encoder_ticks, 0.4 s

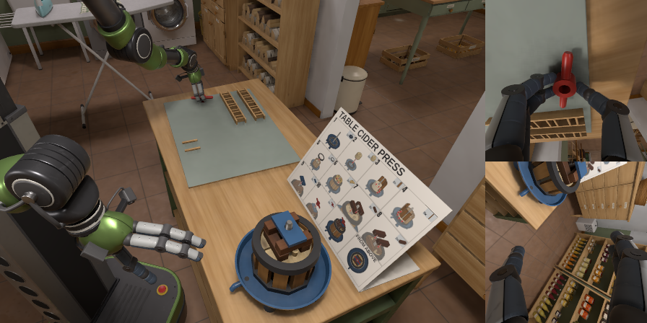R joints -8 -16 133 0 -106 0, 458 -169 295, 76 10 -64, 63 9 77, 126, tips 0 -75 146, 12 74 147, -12 74 147. L joints 84 22 46 -11 -27 -146, 153 781 29, 20 6 -98, -28 96 0, 25, tips 0 21 145, 12 -22 147, -12 -20 146. Torso joints 822. Base. Camera 639 -407 773, -18 72 -67, 97 25 1
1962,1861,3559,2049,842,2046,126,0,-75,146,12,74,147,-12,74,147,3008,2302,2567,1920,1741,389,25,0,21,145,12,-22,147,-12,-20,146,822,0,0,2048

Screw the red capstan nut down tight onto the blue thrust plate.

1964,1860,3559,2050,843,2044,126,0,-75,146,12,74,147,-12,74,147,2978,2196,2816,1936,1597,375,11,0,12,142,12,-12,144,-12,-12,143,822,0,0,2048
